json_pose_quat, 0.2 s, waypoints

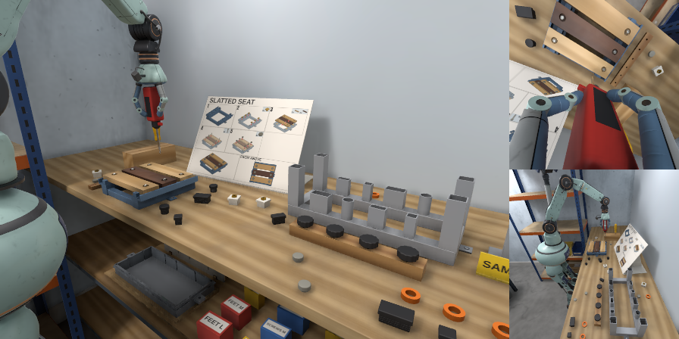R 477 161 230, 0 1 -100, 0 100 1, 40, tips 0 -25 144, 25 15 145, -25 15 146. Base. Camera -114 -726 354, 74 60 -30, 62 -78 -2
{"arm": {"position": [0.477, 0.161, 0.230], "rotation": [0.001, -0.001, -1.000, -0.005], "gripper": 0.040, "thumb": [0.000, -0.025, 0.144], "index": [0.025, 0.015, 0.145], "middle": [-0.025, 0.015, 0.146]}, "base": [0.000, 0.000, 0.000]}

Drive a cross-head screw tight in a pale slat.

{"arm": {"position": [0.466, 0.102, 0.230], "rotation": [0.002, -0.002, -1.000, -0.001], "gripper": 0.026, "thumb": [0.000, 0.014, 0.118], "index": [-0.025, -0.012, 0.098], "middle": [0.025, -0.013, 0.098]}}
